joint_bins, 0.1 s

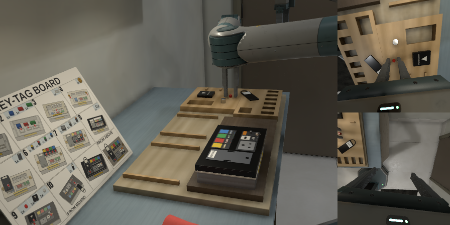R joints 101 62 -79 122 -75 104 -117, 476 -331 216, 0 0 -100, 0 -100 0, 128. L joints 84 14 -85 92 -96 93 -5, 601 -12 53, 0 0 -100, 99 13 0, 26. Torso joints 624. Base. Camera 210 1177 469, 46 -81 -36, -88 -46 -7

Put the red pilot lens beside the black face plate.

128 128 128 128 128 128 128 255 128 128 128 129 127 127 129 0 128 128 128 128
